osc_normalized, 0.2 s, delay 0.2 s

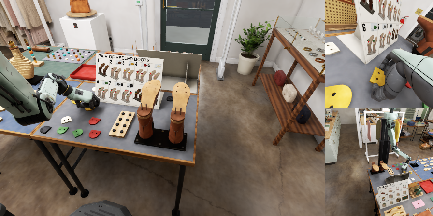R 568 214 11, 16 7 -98, 39 -92 0, 37, tips 20 18 137, 20 95 139, 8 53 90, -13 48 80. Base. Camera -103 -450 714, 73 21 -65, 29 -96 1

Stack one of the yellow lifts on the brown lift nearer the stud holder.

[0.001, -0.001, -0.002, 0.000, 0.000, 0.000, 0.38, 0.003, 0.010, -0.021, 0.002, -0.008, -0.017, 0.000, 0.000, 0.000, 0.000, 0.000, 0.000, 0.000, 0.000, 0.000]
